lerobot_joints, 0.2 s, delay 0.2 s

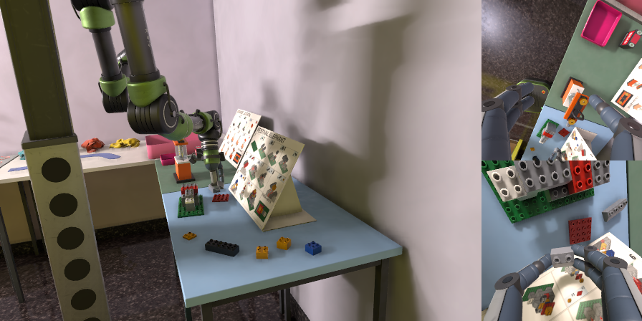R joints -42 2 82 -9 -104 -12, 387 36 93, 24 22 -95, 52 79 32, 25, tips 0 -20 145, 12 22 147, -12 23 147. L joints 66 13 113 35 -102 134, 324 613 364, 0 0 -100, 100 8 0, 84, tips 0 51 146, 12 -50 147, -12 -50 147. Torso joints 830. Base. Camera -111 -1032 492, 47 84 -26, 86 -50 -6
{"right_j1.pos": -42.4, "right_j2.pos": 2.3, "right_j3.pos": 81.9, "right_j4.pos": -9.0, "right_j5.pos": -104.2, "right_j6.pos": -12.5, "right_grip.pos": 20, "right_thumb_x.pos": 0.0, "right_thumb_y.pos": -20.1, "right_thumb_z.pos": 144.6, "right_index_x.pos": 11.5, "right_index_y.pos": 22.1, "right_index_z.pos": 146.7, "right_middle_x.pos": -11.5, "right_middle_y.pos": 22.6, "right_middle_z.pos": 146.6, "left_j1.pos": 66.0, "left_j2.pos": 13.3, "left_j3.pos": 113.0, "left_j4.pos": 35.3, "left_j5.pos": -101.7, "left_j6.pos": 133.5, "left_grip.pos": 66, "left_thumb_x.pos": 0.0, "left_thumb_y.pos": 50.8, "left_thumb_z.pos": 145.6, "left_index_x.pos": 11.5, "left_index_y.pos": -50.1, "left_index_z.pos": 146.8, "left_middle_x.pos": -11.5, "left_middle_y.pos": -50.0, "left_middle_z.pos": 146.8, "t1.pos": 830.1, "forward.pos": 0.0, "left.pos": 0.0, "turn_left.pos": 0.0}

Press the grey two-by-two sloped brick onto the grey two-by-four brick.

{"right_j1.pos": -44.3, "right_j2.pos": -3.1, "right_j3.pos": 91.5, "right_j4.pos": 17.6, "right_j5.pos": -104.0, "right_j6.pos": 27.4, "right_grip.pos": 8, "right_thumb_x.pos": 0.0, "right_thumb_y.pos": 2.9, "right_thumb_z.pos": 134.6, "right_index_x.pos": 11.5, "right_index_y.pos": 0.0, "right_index_z.pos": 138.7, "right_middle_x.pos": -11.5, "right_middle_y.pos": 1.6, "right_middle_z.pos": 138.6, "left_j1.pos": 65.9, "left_j2.pos": 13.3, "left_j3.pos": 112.9, "left_j4.pos": 35.3, "left_j5.pos": -101.6, "left_j6.pos": 133.5, "left_grip.pos": 67, "left_thumb_x.pos": 0.0, "left_thumb_y.pos": 50.8, "left_thumb_z.pos": 145.3, "left_index_x.pos": 11.5, "left_index_y.pos": -49.8, "left_index_z.pos": 146.7, "left_middle_x.pos": -11.5, "left_middle_y.pos": -49.8, "left_middle_z.pos": 146.7, "t1.pos": 830.1, "forward.pos": 0.0, "left.pos": 0.0, "turn_left.pos": 0.0}
